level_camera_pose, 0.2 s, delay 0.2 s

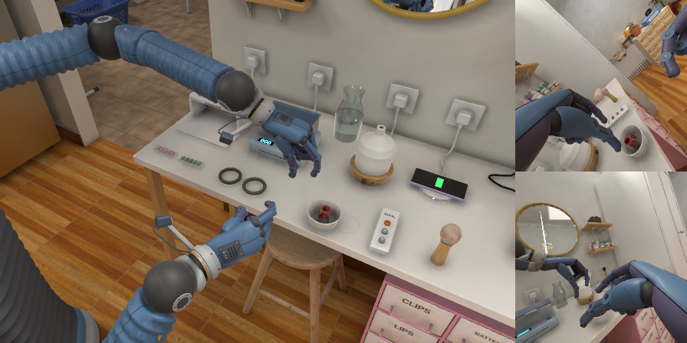R -7 585 548, 26 30 92, 91 -41 -12, 29, tips 15 10 144, 15 72 142, 6 36 78, -9 32 70. L 103 589 666, 33 94 -9, -85 34 39, 21, tips 16 -15 145, 15 -67 143, 6 -35 76, -9 -32 70. Camera 750, 0 66 75, 100 0 0
R498646387526530592591459488029t500500500i500500500m500500500r500500500 L526647416533594491415534539021t500500500i500500500m500500500r500500500

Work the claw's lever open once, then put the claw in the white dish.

R498646387526530592591459488028t499501500 L525647416535593490415536539019t499499500i500501500m500500503r500500501
